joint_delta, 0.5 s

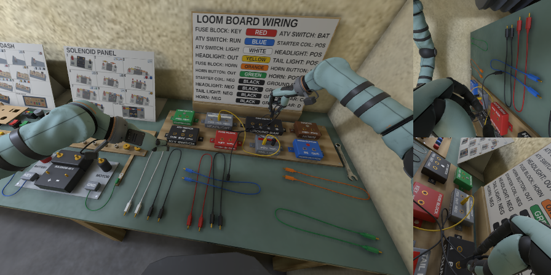R joints 60 60 -39 77 111 -77 -2, 597 -282 150, 0 1 -100, 71 71 1, 1, tips 13 30 105, 13 48 106, 5 38 52. L joints 49 65 -39 122 110 -58 -57, 443 116 165, 58 -27 -77, 42 91 0, 12, tips 14 -22 90, 14 -57 92, 5 -36 62. Torso joints 277. Base. Head -3 43. Camera 123 -4 543, 67 -4 -75, -5 -100 0

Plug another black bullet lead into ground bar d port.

R458474506415396587408499t501513495i502486495m500500500 L500500500500500500500501t500500500i500500500m500500500 B500500500
